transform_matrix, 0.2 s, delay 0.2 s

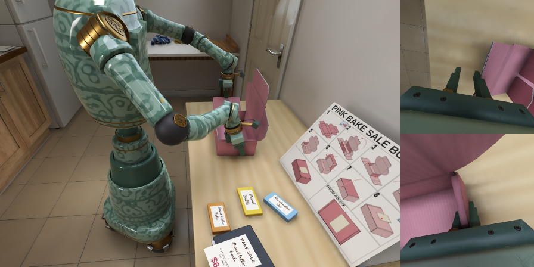R 510 -216 21, 35 0 -94, -7 -100 -2, 9. L 513 188 72, 0 0 -100, -9 -100 0, 31. Base. Camera 257 -899 603, 9 82 -57, 100 -10 1
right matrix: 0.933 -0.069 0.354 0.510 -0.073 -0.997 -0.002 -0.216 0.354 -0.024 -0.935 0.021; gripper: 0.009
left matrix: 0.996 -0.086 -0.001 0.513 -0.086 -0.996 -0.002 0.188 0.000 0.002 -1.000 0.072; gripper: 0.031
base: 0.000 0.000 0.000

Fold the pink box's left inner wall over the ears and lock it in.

right matrix: 0.933 -0.072 0.352 0.509 -0.064 -0.997 -0.035 -0.217 0.353 0.010 -0.935 0.011; gripper: 0.004
left matrix: 0.996 -0.085 -0.028 0.513 -0.090 -0.958 -0.272 0.186 -0.004 0.274 -0.962 0.067; gripper: 0.030
